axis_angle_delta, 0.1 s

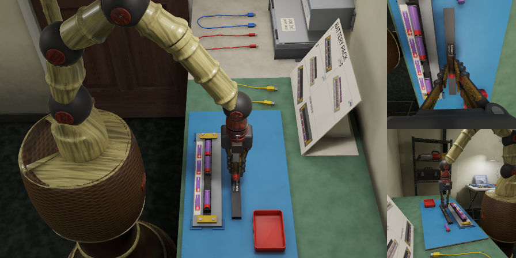R 521 -17 85, -1 0 -100, 100 6 -1, 17. Camera 557 -970 1320, -11 67 -74, 99 10 -6

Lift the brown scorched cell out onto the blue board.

position: 4.4 1.2 -0.1; rotation: 0.34 -0.94 0.01 0.6; gripper: 0.0
